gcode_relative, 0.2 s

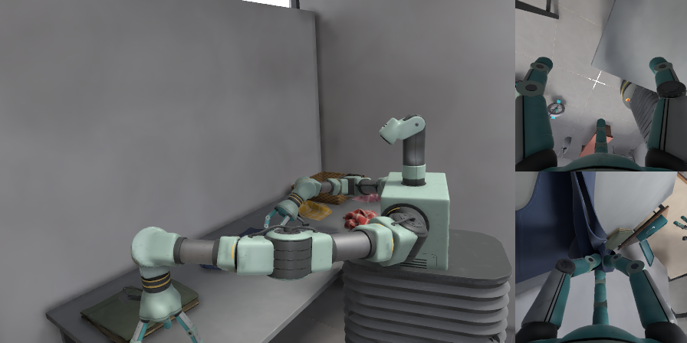R 536 -80 917, 41 71 -58, 6 61 79, 1, tips 0 -8 146, 5 6 145, -10 4 145. L 507 605 939, 0 0 -100, 61 -80 0, 142, tips 0 82 147, 71 -41 147, -71 -41 147. Base. Camera -5 1158 1492, 41 -88 -24, -91 -40 -8

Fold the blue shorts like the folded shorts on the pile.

T1 G91 G1 X1.1 Y9.0 Z-0.3 A0.1 B-0.1 C1.0 S42.0
T2 G91 G1 X-0.3 Y-0.2 Z0.3
M100 (base) 0.9 1.1 -1.0
